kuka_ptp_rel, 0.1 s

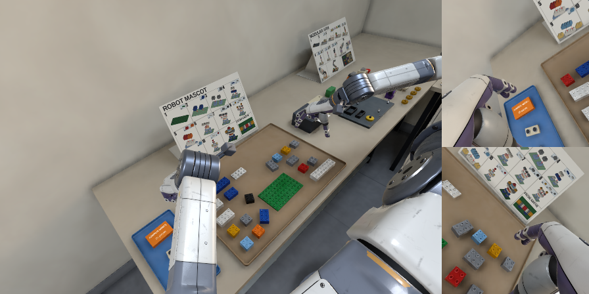R joints 35 63 -63 127 26 -62 59, 450 -222 183, 0 0 -100, 98 17 0, 96, tips 15 -12 123, 24 105 124, 6 106 125, -10 40 66, -22 39 60. L joints 18 65 -27 123 42 -74 47, 478 326 248, -6 1 -100, -100 -6 6, 96, tips 15 12 123, 24 -105 124, 6 -106 125, -10 -40 66, -21 -39 60. Torso joints 805. Base. Camera 114 481 784, 58 -45 -68, -66 -74 -8

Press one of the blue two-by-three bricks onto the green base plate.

L: PTP_REL {A1 1.37, A2 -0.42, A3 -3.64, A4 0.50, A5 -1.90, A6 1.52, A7 1.68}
